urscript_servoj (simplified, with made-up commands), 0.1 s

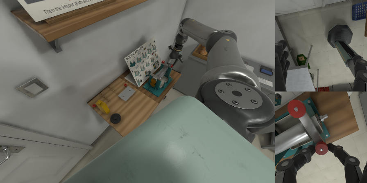R joints 78 68 -87 49 -80 2 170, 481 -676 177, 1 -1 -100, -15 -99 1, 20, tips 0 -20 146, 23 104 128, 0 19 151, -23 100 131. L joints 21 147 -8 115 -83 57 -166, 295 467 577, 0 -2 -100, 0 -100 2, 126, tips 0 76 145, 23 -74 147, 0 -74 147, -23 -74 147. Torso joints 932. Base. Head -36 56. Camera 112 -43 766, 45 -32 -83, -59 -81 0
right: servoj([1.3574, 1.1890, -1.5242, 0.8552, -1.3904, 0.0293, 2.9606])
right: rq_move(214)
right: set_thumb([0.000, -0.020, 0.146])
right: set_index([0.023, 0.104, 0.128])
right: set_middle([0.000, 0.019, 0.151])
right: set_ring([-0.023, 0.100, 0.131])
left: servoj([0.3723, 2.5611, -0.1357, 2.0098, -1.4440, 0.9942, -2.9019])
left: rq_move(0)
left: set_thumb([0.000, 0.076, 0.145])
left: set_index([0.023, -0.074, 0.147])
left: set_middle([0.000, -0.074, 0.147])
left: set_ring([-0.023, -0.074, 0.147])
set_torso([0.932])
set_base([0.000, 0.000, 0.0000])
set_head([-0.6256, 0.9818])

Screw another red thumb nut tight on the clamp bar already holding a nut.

right: servoj([1.3555, 1.1948, -1.5233, 0.8672, -1.3921, 0.0286, 2.9617])
right: rq_move(242)
right: set_middle([0.000, 0.013, 0.149])
right: set_ring([-0.023, 0.103, 0.129])
left: servoj([0.3753, 2.5612, -0.1378, 2.0106, -1.4448, 0.9940, -2.9039])
set_base([0.000, 0.000, -0.0005])
set_head([-0.6230, 0.9813])
